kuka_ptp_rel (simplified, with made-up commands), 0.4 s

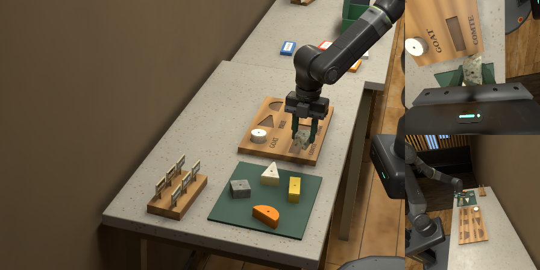R joints -24 24 105 1 51 -40, 430 98 100, 0 1 -100, -90 45 1, 40. Torso joints 449. Base. Camera 757 1748 991, -2 -88 -48, -100 1 3

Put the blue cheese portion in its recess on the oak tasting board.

PTP_REL {A1 13.09, A2 -3.61, A3 5.44, A4 0.01, A5 -2.10, A6 -15.85}
GRIP(37.8)
